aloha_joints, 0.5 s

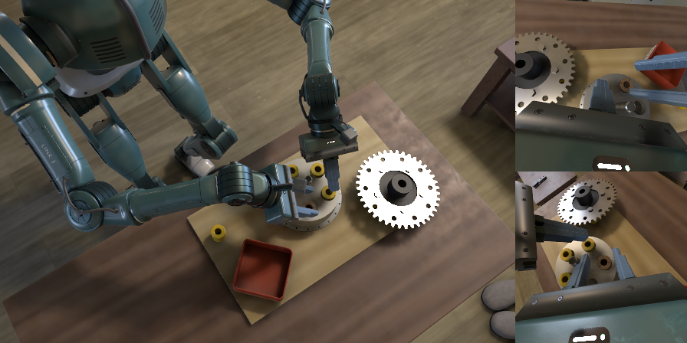R joints 63 15 -53 79 -120 66 -3, 614 24 115, 43 56 -71, 79 -61 -1, 42. L joints 61 30 -56 90 -128 66 18, 625 92 105, 59 -36 -73, -52 -85 0, 0. Torso joints 343. Base. Camera 780 -288 1048, -29 28 -92, 72 70 -1
[1.073, 0.529, -0.974, 1.576, -2.241, 1.145, 0.310, 0.00, 1.095, 0.267, -0.924, 1.377, -2.101, 1.146, -0.059, 0.38, 0.343, 0.000, 0.000, 0.000]

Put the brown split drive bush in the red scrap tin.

[1.059, 0.525, -0.981, 1.588, -2.254, 1.139, 0.323, 0.00, 1.074, 0.270, -0.933, 1.375, -2.113, 1.122, -0.064, 0.38, 0.343, 0.000, 0.000, 0.000]
